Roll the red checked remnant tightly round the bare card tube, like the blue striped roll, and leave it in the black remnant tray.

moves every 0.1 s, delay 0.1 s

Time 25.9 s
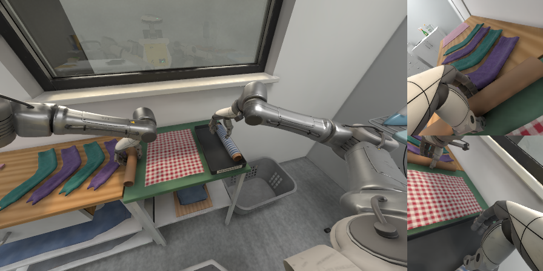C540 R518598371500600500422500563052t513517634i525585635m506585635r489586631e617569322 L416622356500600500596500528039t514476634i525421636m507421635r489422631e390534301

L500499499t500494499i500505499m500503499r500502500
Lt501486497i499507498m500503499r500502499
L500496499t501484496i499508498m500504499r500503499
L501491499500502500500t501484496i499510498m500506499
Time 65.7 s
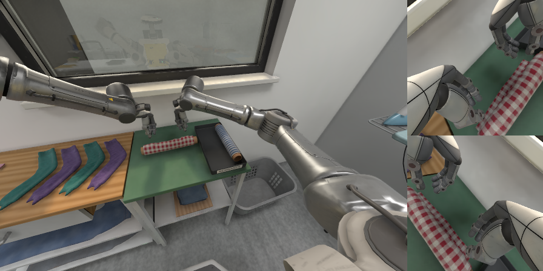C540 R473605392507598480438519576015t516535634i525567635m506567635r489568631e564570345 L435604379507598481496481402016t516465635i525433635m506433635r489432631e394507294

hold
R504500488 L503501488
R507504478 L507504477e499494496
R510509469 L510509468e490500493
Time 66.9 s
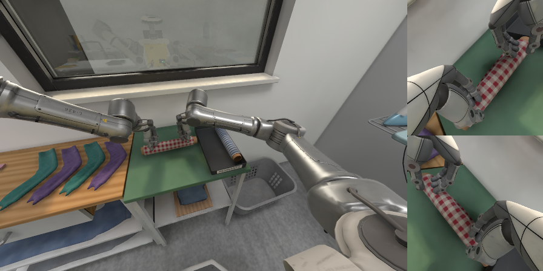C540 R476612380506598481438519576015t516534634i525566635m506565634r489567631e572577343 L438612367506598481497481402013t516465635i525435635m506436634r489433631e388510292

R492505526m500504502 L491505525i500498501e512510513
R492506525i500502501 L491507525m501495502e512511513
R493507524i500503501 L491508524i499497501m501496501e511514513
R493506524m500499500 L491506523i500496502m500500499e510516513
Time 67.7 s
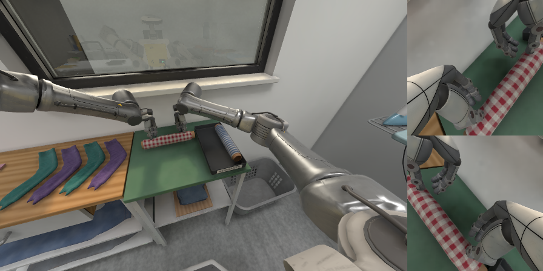C540 R470614400507598480439520576017t516534634i525568636m506567636r489567631e557573346 L432614388506598480496480402016t516465634i525432636m507433635r489432631e396518300

R498467505e493479504 L499467505
R500474500 L500473500
R501490498
R500499500
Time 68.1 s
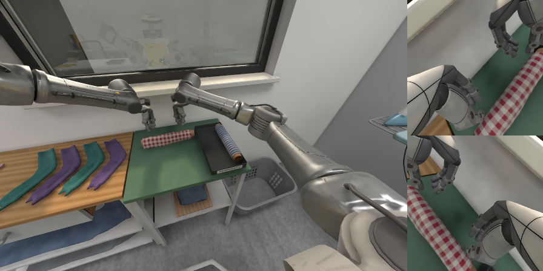C540 R469605404506598480438519576016t516535634i525566636m506567635r489567631e555566347 L430605391506598480497480402016t516466634i525433636m507433635r489432631e396515299

hold
hold
hold
R504501489 L504500488
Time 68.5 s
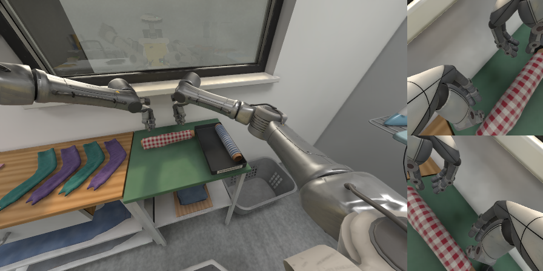C540 R469605404506598480439519576016t516535634i525566636m506567635r489567631e555566346 L431605391506598480497480402016t516466634i525433636m507433635r489432631e396515299

R507505479 L507504479e499491495
R510509471 L511509471
R511514468 L512513468
R509517476 L508516475
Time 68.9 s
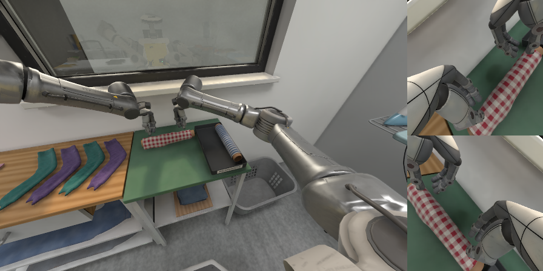C540 R471607396506598481439519577016t516535634i525566636m506567635r489567631e561569345 L433607384506598480497481402016t516466634i525433636m507433635r489432631e395511296

R505516487 L505515486
R500509498 L500510498
R497502507 L498502506e505505506
R495501514 L495500513e507507508
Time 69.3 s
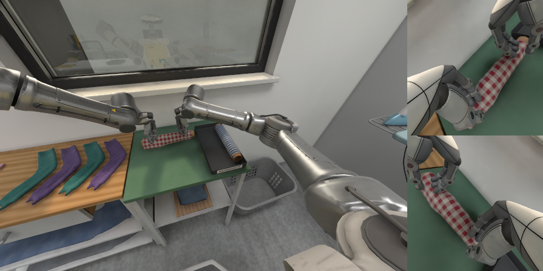C540 R473612390506598481439519577015t516535634i525566636m506566634r489567631e566574344 L435612378506598481497481402016t516466634i525433636m507435635r489432631e393511296

R494501519m500502502 L493501519e507512510
R493502521m500503502 L492503521m500497501e506516510
R493503522i500502500m500503502 L492503521e506519511
R494500520 L492500519e506517510
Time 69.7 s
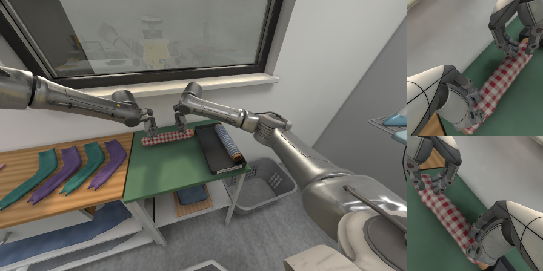C540 R470612398506598480438519576014t516535634i524564635m506565635r489567631e560572345 L433612386506598481496481402015t516466634i524435635m507435635r489432631e396514299

R495494517i501504501 L493494516i501497500e505511507
R497479511m500499500 L496480510m500501500e504500502
R498467505i500500501m500499499 L499467505
R500474500i500499500 L500474501
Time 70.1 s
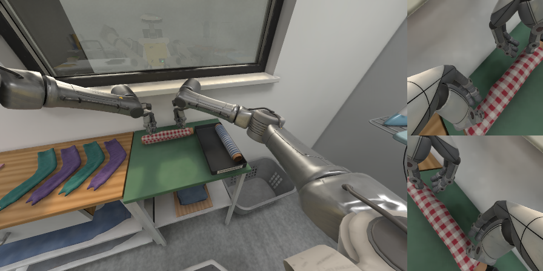C540 R469609405506598480438520576017t516535634i525568636m506568636r489567631e554568345 L430609392507598480496480402017t516466634i525433635m507432635r489432632e398517300

L500490499i499501500
R500500500
hold
hold
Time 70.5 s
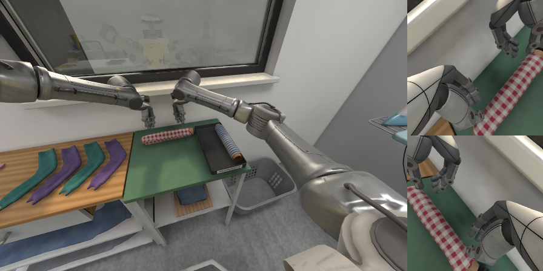C540 R468603406506598480439519576016t516535634i525567636m506567635r489567631e553565347 L430603393506598480497480402016t516466634i525433635m507433635r489432632e397515300

hold
R496494495503504500500t499496500i500504500m500504500r500504500 L486495485501501500500t499504500i500495500m500495500r500496500
R491491492505508501500t499493500i500507500m500507500r500507500 L473492472502501500500t499508500i500492500m500492500r500492500
R483493487506509501500t498490500i500510500m500510500r500510500 L472490462502502500500t498510500i500489500m500489500r500490500e470483470
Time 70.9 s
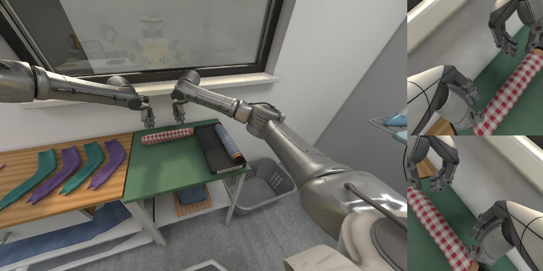C540 R467602405506598482440518578017t516534634i525568636m506568635r489568631e553565346 L428603391506598480496481402018t516467634i524433635m507432635r489431632e394514297

R479498485506509501500t498489500i500511500m500510500r500510500 L479490457502502500500t498511500i500489500m500489500r500489500e474481469
R477503484505509501500t498489500i500511500m500511500r500511500 L485491455502502500500t498511500i500489500m500489500r500489500e475483467
R478506485505509501500t498489500i500511500m500511500r500511500 L489492453501503500500t498511500i500489500m500489500r500489500e475486466
R479510485506509501500t498491500i500509500m500509500r500509500 L492492452501503500500t498511500i500489500m500489500r500489500e474491465
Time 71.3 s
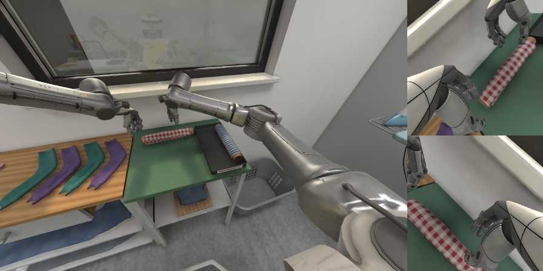C540 R459601400502599489452510587043t514521634i525581636m506581635r489581632e550567346 L418598374505599484493485401045t514480634i524418635m507418635r489418632e382504283

R482514486506509500500 L495492454501502500500t498511500i500489500m500490500r500489500e470502465
R488514490505509500500 L497494462501502500500t498511500i500490500m500490500r500490500e474507471
R493513495505508501500m500501500 L498496472501502500500
R499517498503505501500 L500498485
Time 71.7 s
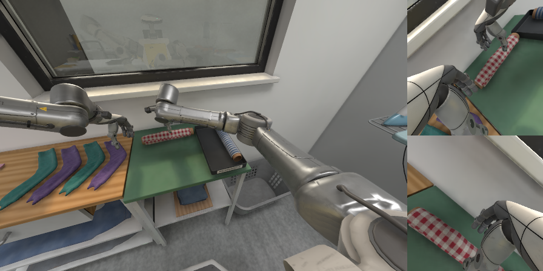C540 R451607396501600498464503593061t512512634i525590636m506589635r489590632e544572345 L415596356505599487490488401073t511494634i524404635m507405635r489404632e370503267

R502521499501502500500 L502499495
R502521500
R501520500t500502500i500498500m500498500r500498500e501509497
R501517499t501505500i500495500m500495500r500495500
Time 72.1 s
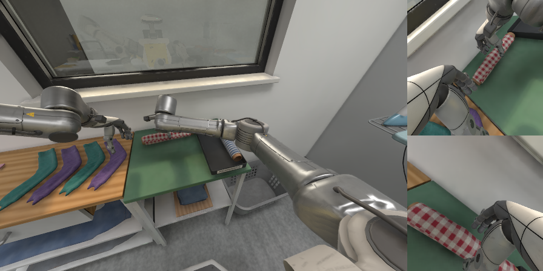C540 R451615395500600500469500595061t512512634i525590636m506590635r489590631e543578343 L415595352505599487489488401080t511498634i524402635m507401635r489401632e368504264

R501511499t501508500i500492500m500492500r500492500
R501505499t502510500i500490500m500490500r500490500
Rt500501500i499499500m500499500r500495500
Rt500508499i499495499m500498500r500494500
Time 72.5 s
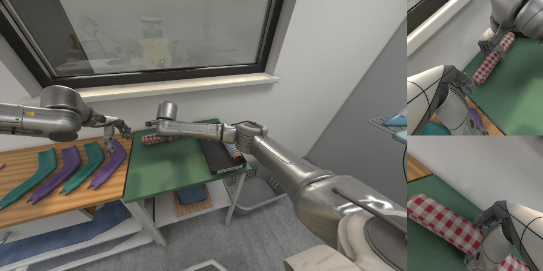C540 R450621395500600500469500595046t513520634i525582636m506582635r489582632e544580343 L415595352505599487489488401080t511498634i524402635m507401635r489401632e368503264

Rt500501500i500497500m500498500r500498500
Rt501504500i500495500m500495500r500497500
Ri500499500m500499500r500497500
Rt501513498i499494499m500497499r500495500
